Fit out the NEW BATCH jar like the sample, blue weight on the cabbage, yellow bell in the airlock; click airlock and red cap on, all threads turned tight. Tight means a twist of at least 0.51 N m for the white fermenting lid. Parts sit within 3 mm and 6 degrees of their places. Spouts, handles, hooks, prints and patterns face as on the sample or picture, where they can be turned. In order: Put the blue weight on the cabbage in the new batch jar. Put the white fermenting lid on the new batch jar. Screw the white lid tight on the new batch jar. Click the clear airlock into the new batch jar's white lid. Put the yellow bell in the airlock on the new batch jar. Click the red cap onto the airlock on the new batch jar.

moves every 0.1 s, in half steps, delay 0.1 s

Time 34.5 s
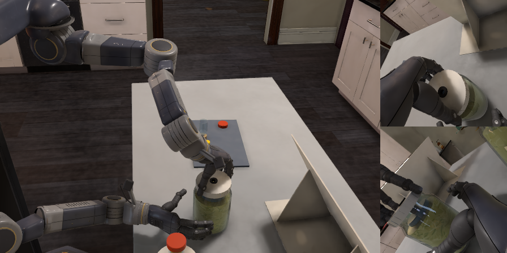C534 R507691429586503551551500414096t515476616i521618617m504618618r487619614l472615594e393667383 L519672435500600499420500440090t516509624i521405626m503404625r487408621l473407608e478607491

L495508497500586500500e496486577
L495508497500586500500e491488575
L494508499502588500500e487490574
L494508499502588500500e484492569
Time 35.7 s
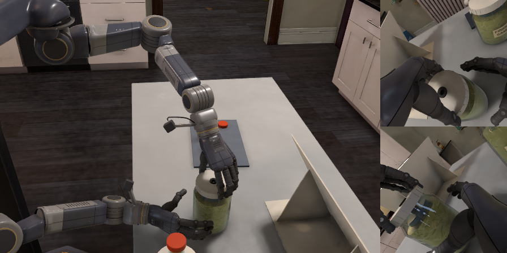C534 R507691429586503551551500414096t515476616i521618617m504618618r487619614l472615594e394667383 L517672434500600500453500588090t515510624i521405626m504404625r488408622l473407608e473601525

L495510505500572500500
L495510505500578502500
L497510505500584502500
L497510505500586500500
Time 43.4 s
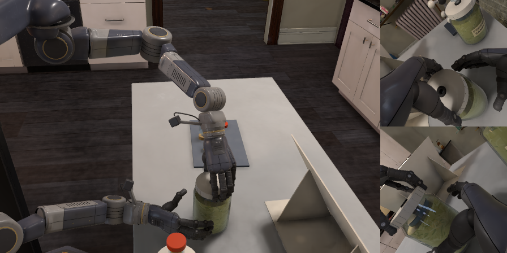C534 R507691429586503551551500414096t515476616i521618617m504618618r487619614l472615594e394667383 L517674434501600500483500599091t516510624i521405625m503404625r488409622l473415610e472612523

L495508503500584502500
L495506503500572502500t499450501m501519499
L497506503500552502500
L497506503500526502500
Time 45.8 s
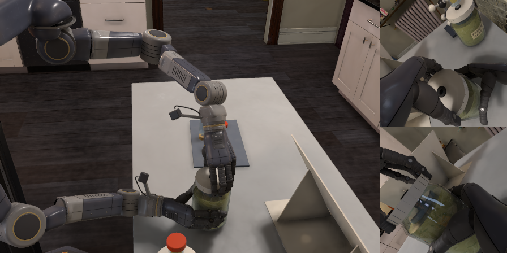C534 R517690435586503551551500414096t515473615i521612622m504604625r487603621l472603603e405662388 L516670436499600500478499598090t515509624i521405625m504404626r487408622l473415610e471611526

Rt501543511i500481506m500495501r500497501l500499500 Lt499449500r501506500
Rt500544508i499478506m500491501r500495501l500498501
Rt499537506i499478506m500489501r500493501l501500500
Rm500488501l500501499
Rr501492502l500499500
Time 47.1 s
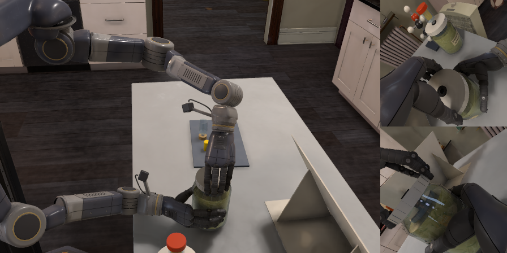C534 R517689436587504549549500413096t515485622i520607623m504604626r487604622l472602604e404663388 L517670436500600500522500598090t518509624i521404625m503404626r487409622l473414610e473614517

R496490501t498534505i500482505r501492502 L490490500500540500500t484450498m503519498e513494454
L490492502498526500500t477450498i502533498r503505500e508496470
Lt475450497i503533498m505519498e504498481
hold
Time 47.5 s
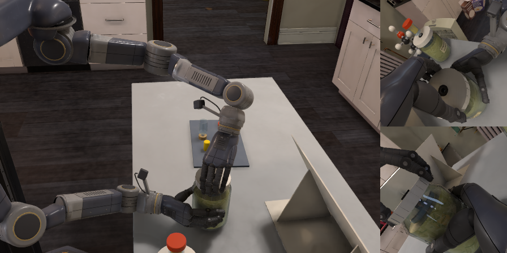C534 R516689435588504547547499412096t514486622i520608623m504605625r487605622l472602604e404663389 L517669436501600499543500590089t526508624i519403625m501404625r486410622l473414610e475614511

L488492501
Ri501484504m501486501l500497501 Lt481448497i501530499m503518498r502505500
R501494504t500518504i501491503m501492501r500495501l500499500 L487490495500506502500
R501498504t500502500i500499500m500499500r500499500l500501499 L487490495500494502500
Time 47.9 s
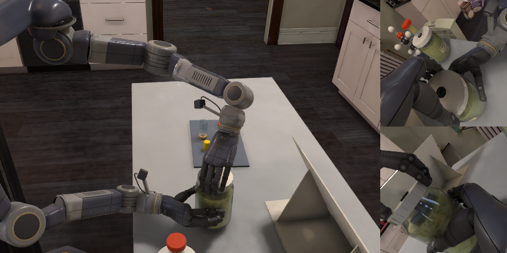C534 R516689435588504547547500412096t513489623i520605624m504605625r487604622l472598606e404663389 L517670437501600500544500590090t510511623i522407625m504405626r488409622l473414610e475614511

R498500502500490500500t500497499i500502499m500501500r500502500l500502499 L489490494498484502500t496447500i500526499r502506500e498500511
R496498501t499495498i500504498m500503499r500503499 L489490494498480502500t501448500r501506500e495500515
R492496500t499495498i501508496m500504498r500505499l500502499 L490488492498480500500t509448502i498524498e497500513
R489496496t500493498i501510495m500507497r500507497l500507496 Lt513447502m499518498e499498504
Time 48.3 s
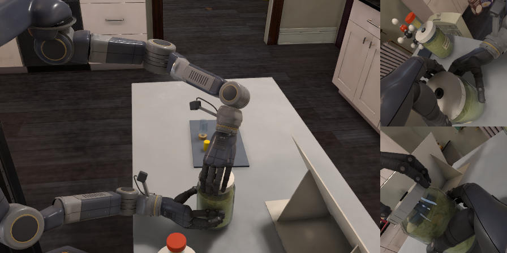C534 R516689435587504549549500413096t514488623i519607624m504606625r487605622l472599605e403663387 L517670437500600501533499595089t497510621i524409626m506404626r489406622l473413610e474614514

R487496495t501489495i502515489m500513492r500512493l500516489 L493488497498498500500t514447502r499507500
R484498491t501488493i502516486r501509494l500514491 Lt512447502i497526498
R479500488t502492494i501511490r500508494l500510492 L496490501
R472494483t501497497i501500500r500504497l499504496 L496496501t507449500i497529498
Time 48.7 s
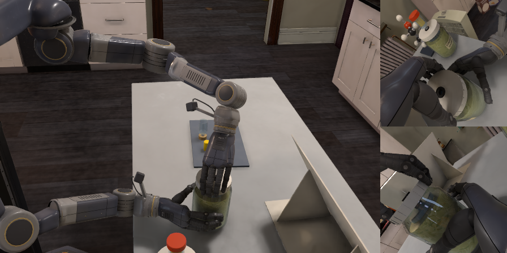C534 R514689434586504551551500414096t514476618i521621615m504618618r487617616l472613596e400664386 L516670436500600500528500596090t508509623i524406625m505403625r488406622l473413610e474614516

R462490477t505499499i500495505 L496502499
R455484473 L496506499
R449480472t497501499e434520487 L496512499t501469504i499518501m500512500r500504500l500499500
R449476472t497501499 L496508499t499495501i500503500m500502500r500501500l500499500
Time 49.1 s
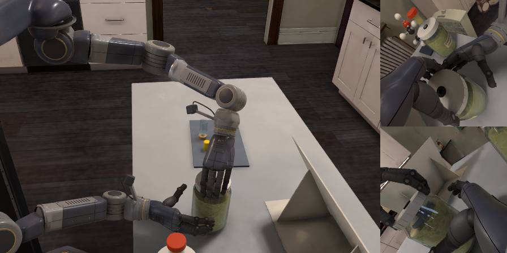C534 R507688430586504551551500414096t518473615i521621615m504621616r487620613l472614595e390668383 L516673436500600500528500596090t512509624i522405625m505403625r488407622l473413610e473616515

R449476472t497501500 Lt498501499i500499500m500499500r500498500
R451476472 Lt498502498i500498500m500498500r500497500l500498499
R453476473500500498500 Lt498503498i500497500m500497500r500496500l500497499
R462478475 Lt499507496i500494500m500491499r500491500l499491497
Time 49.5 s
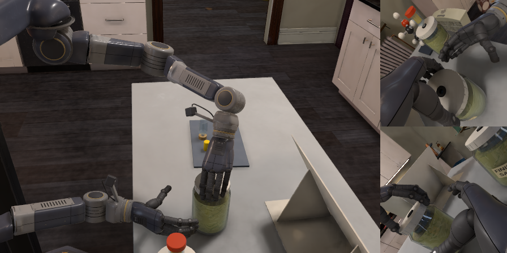C534 R496683424586504551551500414096t515474615i521620615m504621616r487620613l472614595e371672387 L516674436500600500528500596095t512511623i523402625m504401625r488405622l473413610e473617515

R469484480 L497498503t499510495i499485495m500487496r500484497l499484493e502492500
R479492488 L496490501t503506497i499488496m500490497l499481490
R491498494500500500500 L498476498t503501500i499493497r500491497
L498458498t503498502
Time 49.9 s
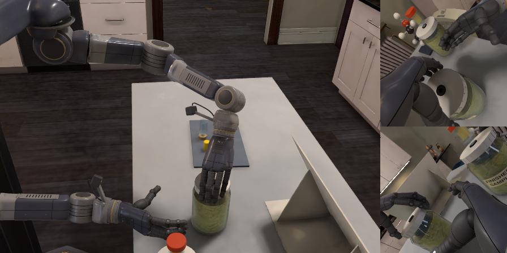C534 R490679420586504551551500414096t515474615i521620615m504621616r487620613l472614595e357671404 L516673436500600500528500596096t512520618i522389621m504389623r488390620l472400605e474615515

L498446498
L498450498l499495497
L496466501
L498482500l500497498
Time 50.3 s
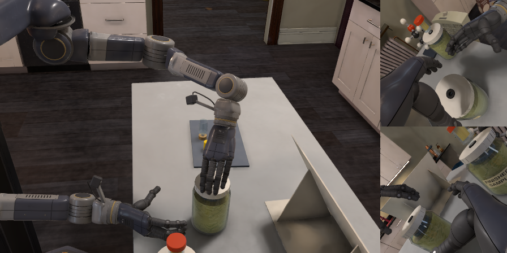C534 R490679420586504551551500414096t515474615i521620615m504621616r487620613l472614595e357671404 L516664436500600500528500596096t515518620i522388621m504388622r488387618l472394601e474611516

L498494498l500498499
hold
hold
R496498499 Li499500500
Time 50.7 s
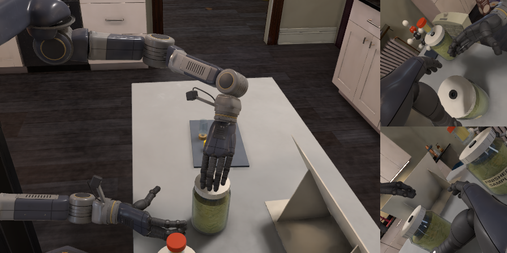C534 R490679420586504551551500414096t515474615i521620615m504621616r487620613l472614595e357671404 L516662436500600500528500596096t515518620i522388621m504388622r488387618l472391599e475611516

hold
L496500501
hold
hold
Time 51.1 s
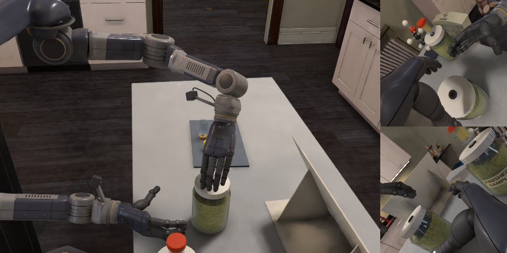C534 R489679420586504551551500414096t515474615i521620615m504621616r487620613l472614595e357671404 L516662436500600500528500596096t515518620i521388621m504388622r488387618l472391599e475611516

hold
Ll500498498
Lt501499501i501502501r500505501
Lt501497502i502504502m501502501r500531501l501514506
Lt500495502i503505503m501504502r501564480l504547504
Lt500495502i502505502m502505502r502564455l506567480
Lm501504502r501538450l505552456
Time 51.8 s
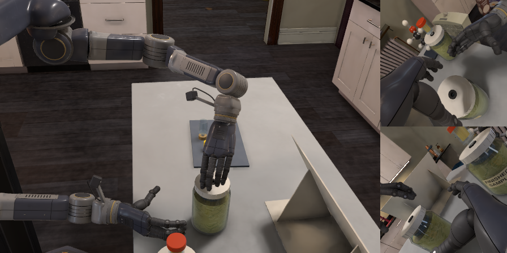C534 R489679420586504551551500414096t515474615i521620615m504621616r487620613l472614595e357671404 L516662436500600500528500596096t515516622i523391623m505390623r488422618l474410607e474611516

Ll502522460
Lr501501492l501502478
Lr501500498l501500496
Lr501500498l501500498
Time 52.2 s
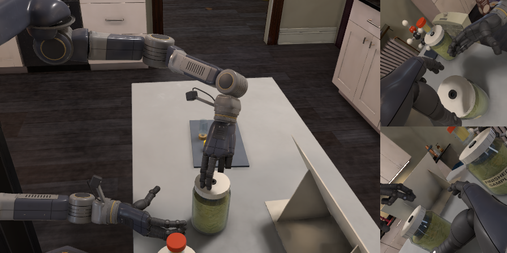C534 R490679420586504551551500414096t515474615i521620615m504621616r487620613l472614595e357671404 L516662436500600500528500596096t515512623i524395624m506394625r490460569l478461563e474611516

Lr500500498l500500498
Lr500500498l500500498
L497498503500498500500t500489502i500509502m500505500r500500498l500500498
L497494513500494500500t500482501i500517501m500512500e497492515
L496492529500488500500t500484501m500512500
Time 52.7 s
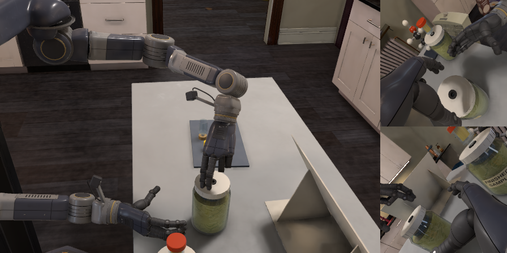C534 R490679420586504551551500414096t515474615i521620615m504621616r487620613l472614595e357671404 L516662436500600500528500596096t515510623i524396624m506395625r490460567l479461560e474611517

L497490554500476500500t500488500i500512500m500512500
L496494577500468500500t500488500i500512500m500512500
L496500589500464500500t500492500i500506500m500512500e453502586
L495508593500462500500t500494500i500505500m500511500e448500583
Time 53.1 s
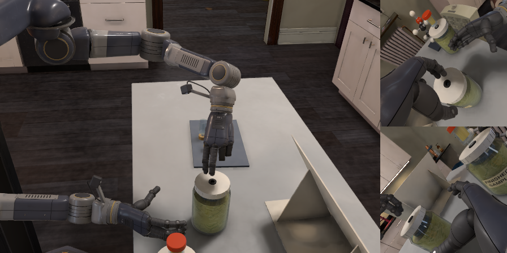C534 R490679420586504551551500414096t515474615i521620615m504621616r487620613l472614595e357671404 L516660447500600500512500599063t515491624i524416625m506411625r490460566l479461559e469610529

L495512593500462500500t500495500i500502500m500501500e444502575
L495514593500462500500t501480497i499510499m500506499r500499498l500499498e441506568
L495514591500462500500t500496500i500503500m500503500r499500500l500499500e438504562
L495518591500462500500t501485497i500509499m500512498r500500498l500500499
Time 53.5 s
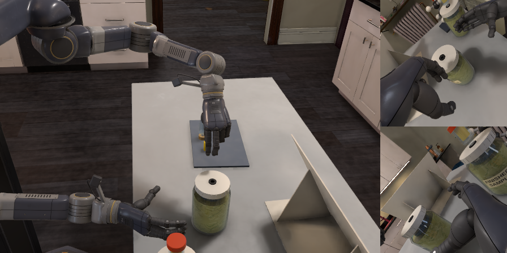C534 R490679420586504551551500414096t515474615i521620615m504621616r487620613l472614595e357671404 L515663468500600500483500599045t515481624i523422625m506419625r490460565l479461559e457611546

L497520591502462500500t499510501i501496500m500500501r500500501l500500501
L497522591502462500500e439504542
L495522591500462500500i500494501e438502538
L495522591500462500500m500498500e441504531
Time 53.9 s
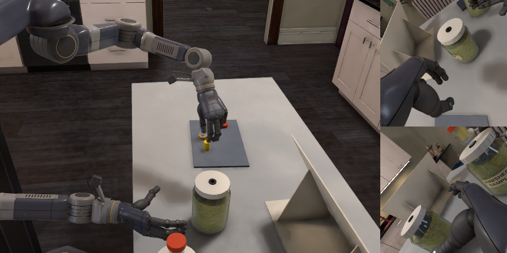C534 R489679420586504551551500414096t515474615i521620615m504621616r487620613l472614595e357671404 L515668488500600500455500589041t515480624i524424625m506424625r490460565l478461559e443612557

L494522589500462500500t500502500e440506527
L494524589500462500500e445504522
L497526591502460500500
L497526591502460500500
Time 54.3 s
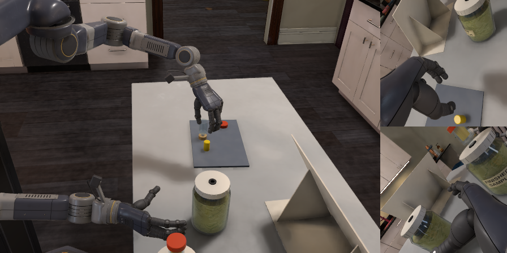C534 R489679420586504551551500414096t515474615i521620615m504621616r487620613l472614595e357671404 L514673508500600499431501573048t515484624i524422626m506422625r490460566l478461559e429613564

L496526589500462500500
L496526587500464500500e463504508
L495526583502464500500
L495522575502468500500
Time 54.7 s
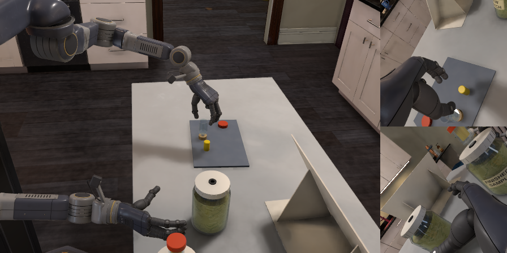C534 R489679420586504551551500414096t515474615i521620615m504621616r487620613l472614595e357671404 L514679528500600499413500550048t515485624i524422626m506422625r490460566l478461559e419615566

L496516550500478500500
L498508527500488500500
L498502509
L498498502502498500500
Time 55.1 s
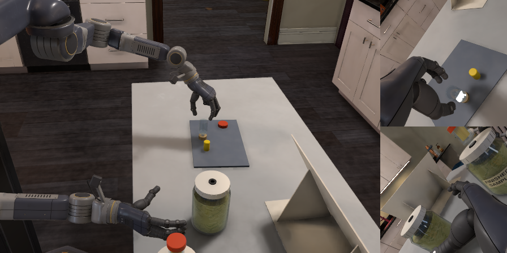C534 R489679420586504551551500414096t515474615i521620615m504621616r487620613l472614595e357671404 L514683540500600499406500533048t515485624i524422626m506422625r490460566l478461559e415616566

hold
hold
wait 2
L497498497
hold
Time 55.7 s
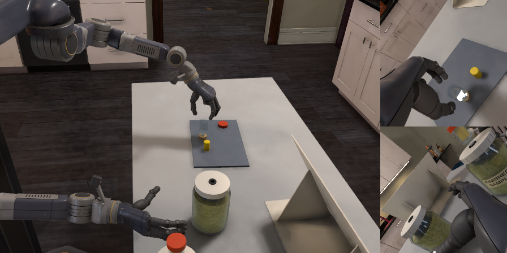C534 R489679420586504551551500414096t515474615i521620615m504621616r487620613l472614595e357671404 L514683540500600500405500533048t515485624i524422626m506422625r490460566l478461559e415616566

hold
hold
L500506498
L500518498
L500532498e507516494
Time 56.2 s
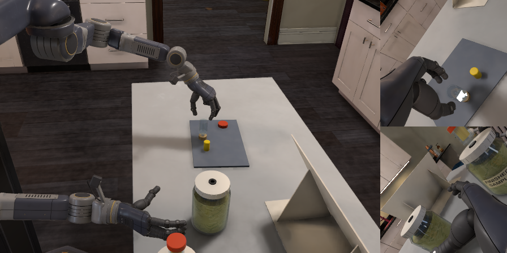C534 R489679420586504551551500414096t515474615i521620615m504621616r487620613l472614595e357671404 L514684540500600500405500533048t515485624i524422626m506422625r490460566l478461559e415617566

L497542497t500496500i500505500m500504500e507516494
L497538497t500495500m500505500
L498528498t500495500i500505500m500505500
L500514498t500496500i500506500m500505500
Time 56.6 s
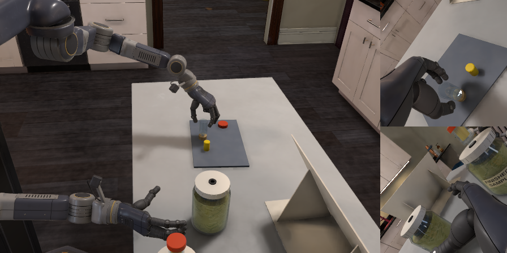C534 R490679420586504551551500414096t515474615i521620615m504621616r487620613l472614595e357671404 L514692540500600500405500533042t515482624i524425626m506425625r490460566l478461559e417620565

L498504498t500496500i500506500m500505500
Li500506500m500505500
L498498500t500496500i500506500m500505500
Lt500496500i500506500m500505500
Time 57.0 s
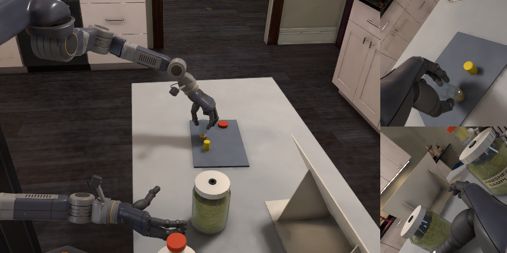C534 R489679420586504551551500414096t515474615i521620615m504621616r487620613l472614595e357671404 L514694540500600500405500533031t515477624i524432626m506431625r490460566l478461559e417622565

Lt500501500i500501500m500502500
Lt501491498i499505498m500504498r500500499
Lt502481495i499509497m500507497r500500497l501500498
Lt502474492i498512496m500510495
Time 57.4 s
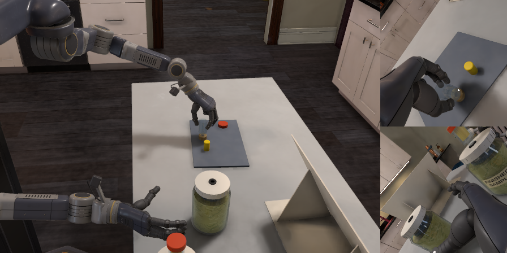C534 R489679420586504551551500414096t515474615i521620615m504621616r487620613l472614595e357671404 L514694540500600500405500533029t515478624i524435626m506434626r490460566l478461559e417622565

Lm500510496r500500497l501499497
Li498513496m500511496r500500497
Ll500500498
Lr500500497l500500498
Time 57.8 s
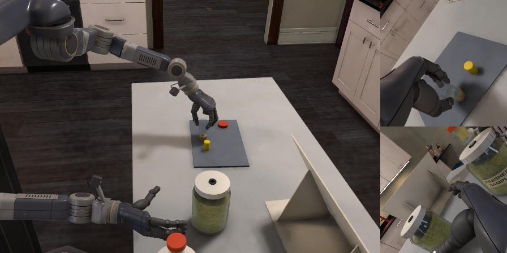C534 R490679420586504551551500414096t515474615i521620615m504621616r487620613l472614595e357671404 L514695540500600500405500533026t515475624i524435625m506434625r490460562l479460556e417622565

hold
L498496498t503476493r500499497l500499498
L498490498
L498478498r500499498l500499498
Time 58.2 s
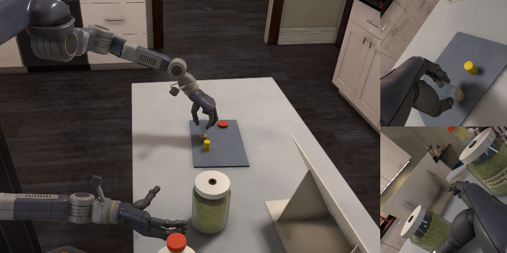C534 R490679420586504551551500414096t515474615i521620615m504621616r487620613l472614595e357671404 L514694540500600500405500533026t515475624i524435625m506434625r490459559l479460554e417622565

L497458497
L496440493500502500500r499499498l500499498
L498422482e502456512
L499412465500504500500e508448510
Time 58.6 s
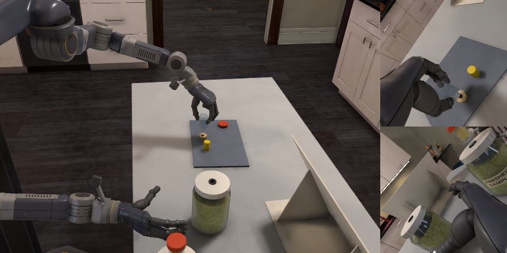C534 R490679420586504551551500414096t515474615i521620615m504621616r487620613l472614595e357671404 L514686539500600500406500533026t515475624i524435625m506434625r490458557l478458552e416618566

L500414443e518450506
L500422424500504500500e527454502
L500434412500506500500e533458499
L502444403498506500500e545460492
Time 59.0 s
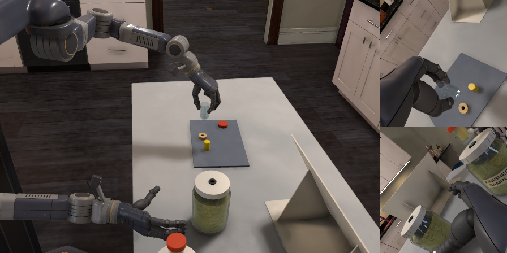C534 R489679420586504551551500414096t515474615i521620615m504621616r487620613l472614595e357671404 L514669528500600501407500536026t515475624i524435625m506434625r490458556l478458551e419607568

L501454398498504500500
L500462394500504500500
L501466391500506500500e566474476
L501470389
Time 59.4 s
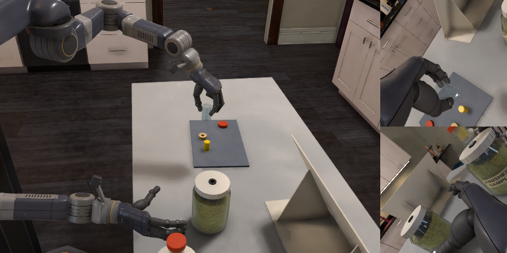C534 R490679420586504551551500414096t515474615i521620615m504621616r487620613l472614595e357671404 L515658506500600500408500539026t515475624i524435625m506434625r490458556l478458551e430599565

L501476387500504500500
L501482389500506498500e576488453
L501484389e573488450
L501486387500504500500e575494441
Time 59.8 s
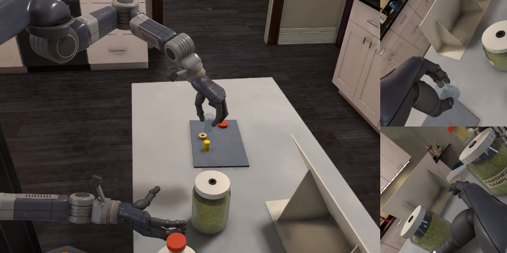C534 R490679420586504551551500414096t515474615i521620615m504621616r487620613l472614595e357671404 L516654485500600500409499542026t515475624i524435625m506434625r490458556l478458551e446595557

L501488387500506500500e575496429
L501492387e569496428
L499496388498504500500e563498421
L499500392500506498500e556500419
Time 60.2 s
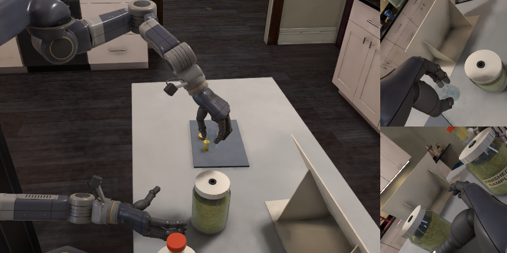C534 R490680420586504551551500414096t515474615i521620615m504621616r487620613l472614595e357671404 L517651458500600500411500546026t515475624i524435625m506434625r490458556l478458551e462594542

L498506406e545508425
L500504424500502498500e533504436
L499504457498502500500e518506461
hold
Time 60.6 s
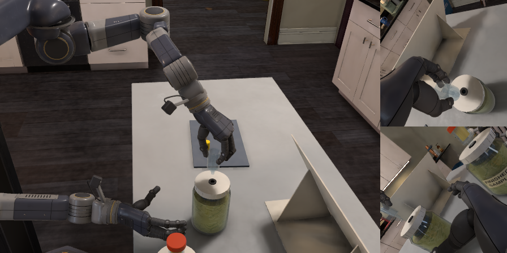C534 R490679420586504551551500414096t515474615i521620615m504621616r487620613l472614595e357671404 L517652437500600500412500548026t515475624i524435625m506434625r490458556l478458551e472594526

hold
hold
hold
hold
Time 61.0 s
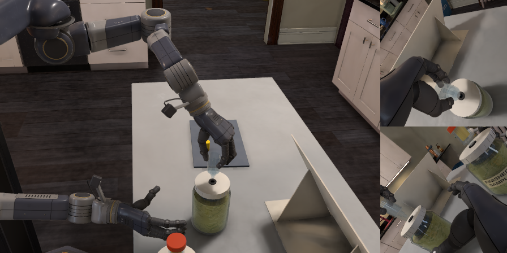C534 R489679420586504551551500414096t515474615i521620615m504621616r487620613l472614595e357671404 L517652436500600500413500549026t515475624i524435625m506434625r490458556l478458551e473595525

L498502498
L498504498502500500500
L496510499t504476493r500499500
L496514499
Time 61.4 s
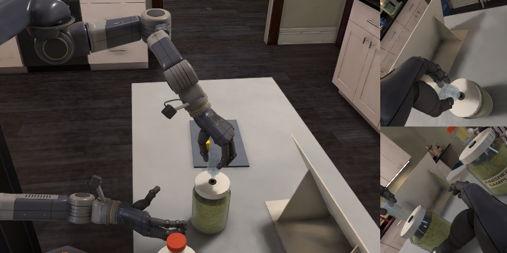C534 R490679420586504551551500414096t515474615i521620615m504621616r487620613l472614595e357671404 L517653436500600500413500549026t515475624i524435625m506434625r490458556l478458551e473595525

L496514499
L498512498
hold
hold
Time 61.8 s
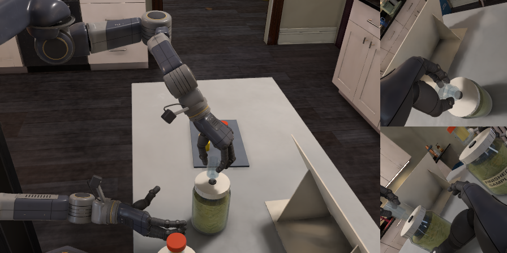C534 R489679420586504551551500414096t515474615i521620615m504621616r487620613l472614595e357671404 L517656436500600500413500549026t516476624i524435625m506434625r490457556l478458551e473597524

hold
L498502498t504465486i497518493m499516493
L498506498t505458481i497522491m499519491
L498514498t505457480i497523491m499521490
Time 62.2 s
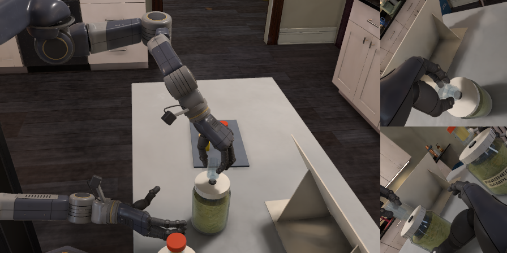C534 R489679420586504551551500414096t515474615i521620615m504621616r487620613l472614595e357671404 L517657435500600500413500549025t516475624i524435625m506435625r490457556l478458551e473597524

L498518500
L496522501
L496532499
L496538499e501514496
